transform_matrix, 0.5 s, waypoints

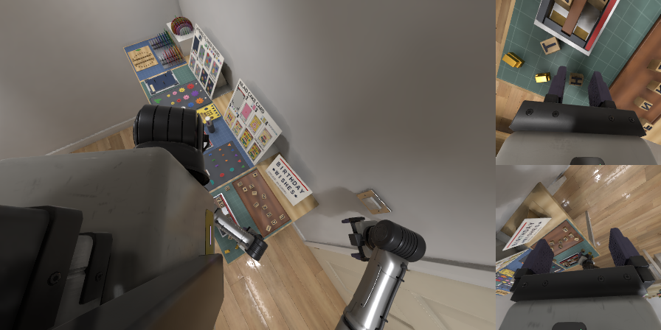R 518 8 1169, 0 0 -100, 0 -100 0, 94. L 141 47 875, -30 30 -90, 71 71 0, 39. Base. Head 85 68. Camera 165 57 1776, 3 37 -93, 100 -9 0
right matrix: 1.000 0.000 0.001 0.518 0.000 -1.000 -0.001 0.008 0.001 0.001 -1.000 1.169; gripper: 0.094
left matrix: -0.640 0.706 -0.303 0.141 0.639 0.709 0.300 0.047 0.426 -0.002 -0.905 0.875; gripper: 0.039
base: 0.000 0.000 0.000
head: 1.484 1.186

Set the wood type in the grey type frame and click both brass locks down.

right matrix: 1.000 0.000 0.000 0.518 0.000 -1.000 0.000 0.008 0.000 0.000 -1.000 1.168
left matrix: -0.638 0.709 -0.301 0.142 0.643 0.705 0.300 0.047 0.424 -0.002 -0.905 0.862
